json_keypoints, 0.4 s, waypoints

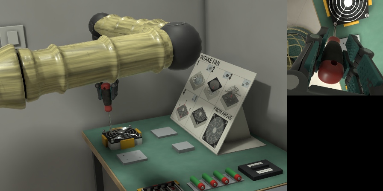R 668 155 213, 1 0 -100, 68 -74 0, 31. Base. Camera -109 -1119 631, 57 78 -28, 80 -60 -6
{"arm": {"points": [667.5, 154.7, 333.1, 651.0, 173.8, 213.1, 685.5, 136.5, 213.2]}, "base": [0.0, 0.0, 0.000]}

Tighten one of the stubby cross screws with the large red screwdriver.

{"arm": {"points": [671.1, 156.5, 329.5, 668.8, 166.6, 209.5, 673.3, 147.1, 209.5]}}
